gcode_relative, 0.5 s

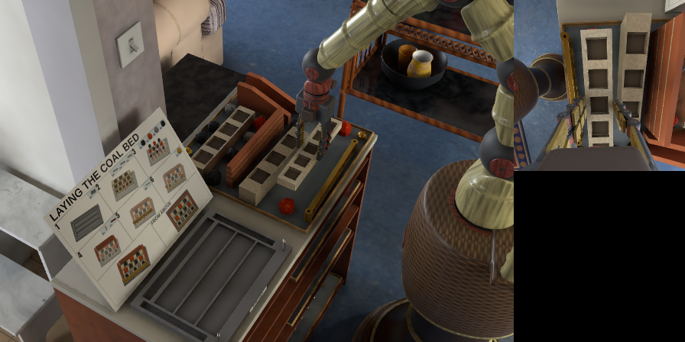R 496 -114 113, 0 0 -100, 97 -24 0, 53. Base. Camera 297 1135 1369, 18 -65 -73, -96 -28 1

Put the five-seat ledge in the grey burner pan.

G91 G1 X20.1 Y110.1 Z13.4 A-0.6 B-0.8 C-0.2 S43.7
